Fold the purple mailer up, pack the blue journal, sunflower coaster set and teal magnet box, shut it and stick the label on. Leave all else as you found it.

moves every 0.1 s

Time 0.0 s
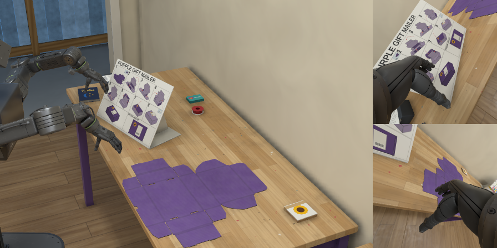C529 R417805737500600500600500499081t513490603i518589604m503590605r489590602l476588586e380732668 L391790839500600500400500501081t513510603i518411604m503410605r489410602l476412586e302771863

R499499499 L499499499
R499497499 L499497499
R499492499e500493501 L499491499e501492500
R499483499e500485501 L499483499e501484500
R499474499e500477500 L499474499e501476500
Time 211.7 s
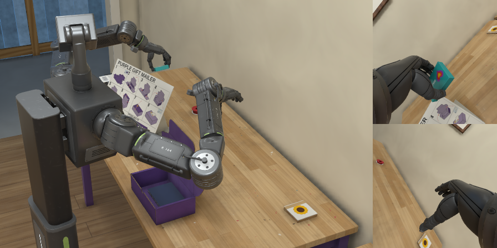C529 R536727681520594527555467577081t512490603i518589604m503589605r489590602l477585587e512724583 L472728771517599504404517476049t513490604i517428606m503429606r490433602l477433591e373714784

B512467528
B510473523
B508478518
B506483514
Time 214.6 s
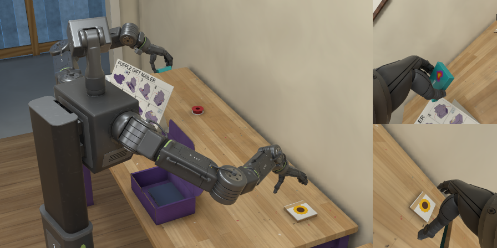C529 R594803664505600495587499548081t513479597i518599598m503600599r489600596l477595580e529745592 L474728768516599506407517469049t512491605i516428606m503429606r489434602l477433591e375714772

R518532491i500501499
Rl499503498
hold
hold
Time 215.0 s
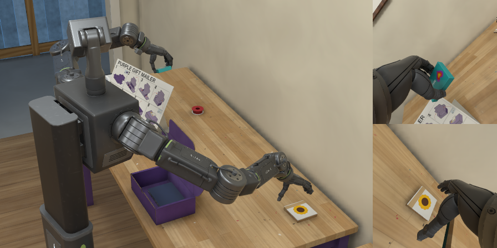C529 R597809663503600492589500545081t513478597i518600598m503600599r489601595l476597579e529748597 L474728768516599506407517469049t512491605i516428606m503429606r489434602l477433591e375714772

hold
R512517503
R523533506500501500500
R526543506500502500500
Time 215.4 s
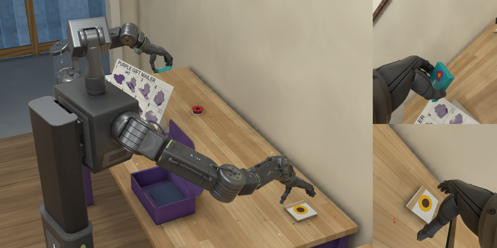C529 R601814664503600492589501545081t513478597i518600598m503600599r489601595l476598578e530750601 L474728768516599506407517469049t512491605i516428606m503429606r489434602l477433591e375714772

R521544505
R512540503
R505535501
R500526499
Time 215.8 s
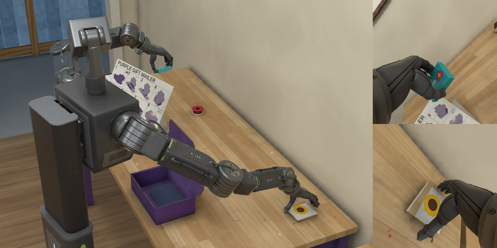C529 R605827665503600492590501544081t513478597i518600598m503600599r489601595l476598578e528755613 L474728768516599506407517469049t512491605i516428606m503429606r489434602l477433591e375714772

R498516498
R495508497
R492503496
R492501496
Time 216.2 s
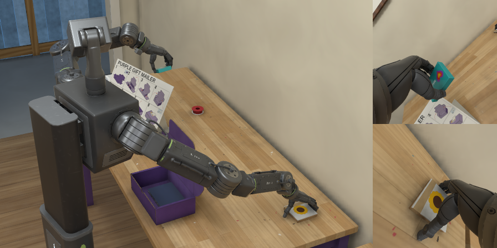C529 R604830664504600492590500544081t513478597i518600598m503601598r489601595l476598578e527756615 L474728768516599505407517469049t512491605i516428606m503429606r489434602l477433591e375714772

hold
hold
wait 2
Rt500502501m501496502r501498502l500497502
Rt500506503m500495504r501496503l500495504
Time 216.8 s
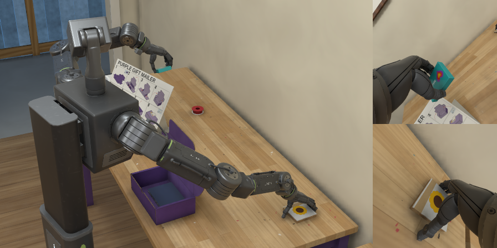C529 R603830664504600492590500544081t513478597i518600597m503602598r489601595l476598578e527757613 L474728768516599505407517469049t512491605i516428606m503429606r489434602l477433591e375714772

Rr500495503
Rt500504502m500494503r500494503l500495504
Rm501491504r500495503l500495504
Rr500495503
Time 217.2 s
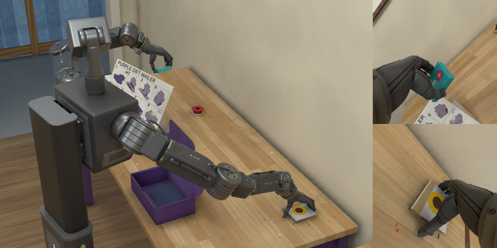C529 R603829664504600492590500544081t513482599i518600598m503601600r490595599l476591584e527757613 L474728768516599505407517469049t512491605i516428606m503429606r489434602l477433591e375714772

Rt500499500r500501500l500495503
Rt500497498m501491504l501496503
Rm501490504
Rr500501499
